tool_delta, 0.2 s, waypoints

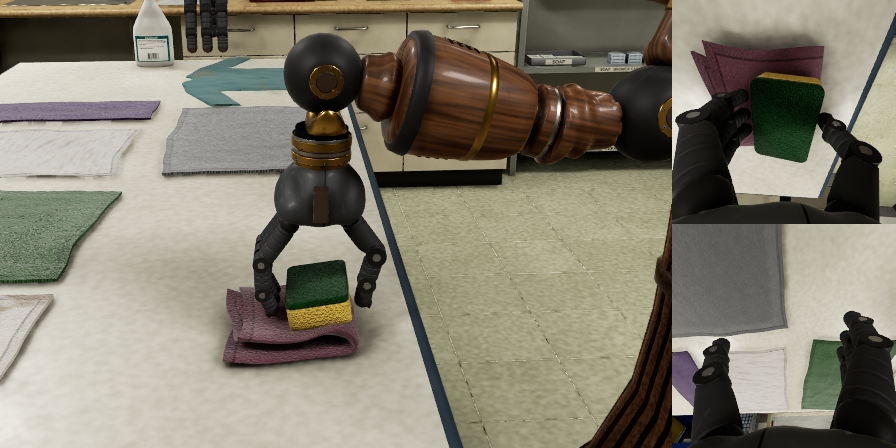R -201 199 1320, 0 100 0, 8 0 -100, 126, tips 0 -75 145, 23 74 147, 0 74 147, -23 74 147. L -22 389 781, -4 100 1, 100 4 3, 78, tips 0 49 145, 23 -47 147, 0 -47 147, -23 -47 147. Camera 433, 0 37 93, 100 1 0

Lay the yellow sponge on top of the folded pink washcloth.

L500499486500500500499t500500500i500499500m500500500r500500500
